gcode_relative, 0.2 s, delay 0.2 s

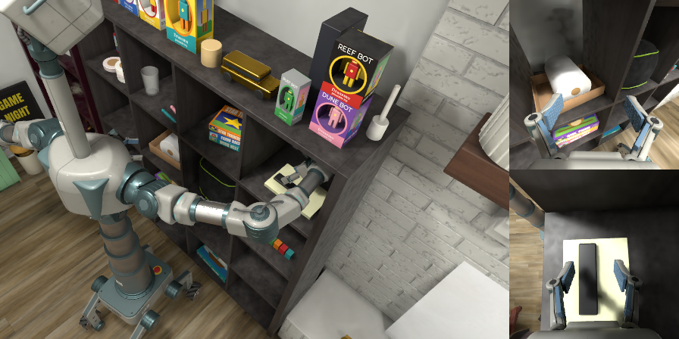R 418 -522 1207, 9 53 -84, 98 -19 -1, 65. L 335 162 983, 76 -60 -26, -61 -79 3, 96. Base. Camera -418 -743 2209, 59 26 -76, 51 -85 10

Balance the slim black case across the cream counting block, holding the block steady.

T1 G91 G1 X-2.5 Y12.3 Z-2.0 A1.3 B-0.3 C-0.3 S53.5
